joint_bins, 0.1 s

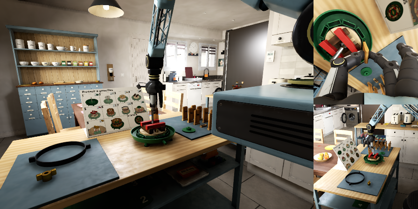R joints -10 44 -18 101 19 32 25, 762 -56 148, 10 -5 -99, 71 -70 10, 3, tips 0 -13 175, 30 94 176, 0 13 177, -30 94 177. Torso joints 611. Camera 8 475 360, 79 -58 -19, -59 -81 -2

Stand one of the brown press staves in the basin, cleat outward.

128 128 128 128 128 128 128 0 128 128 128 128 128 128 128 128 128 128 128 128 128
